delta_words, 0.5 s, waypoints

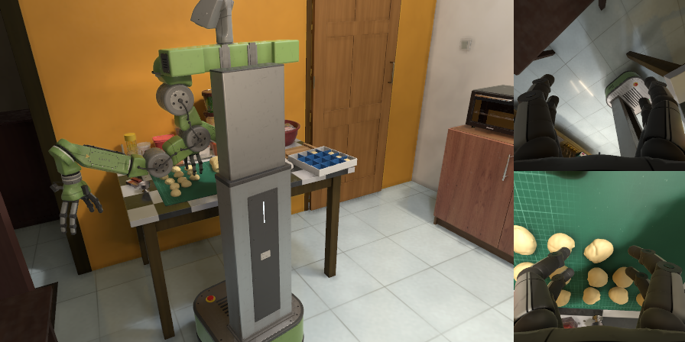R -361 693 1718, 0 100 0, 51 0 -86, 84, tips 19 -50 147, 18 50 147, -18 50 147, -18 -50 147. L -644 617 1091, 0 100 0, 21 0 98, 126, tips 18 74 147, 18 -74 147, -18 -74 147, -18 74 147. Base. Camera 754, -2 39 92, 100 4 0

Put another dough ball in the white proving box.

R down 36 cw 3 close 34t500517500i500479500m500480500r500520500 L right 1 up 1 B500500500
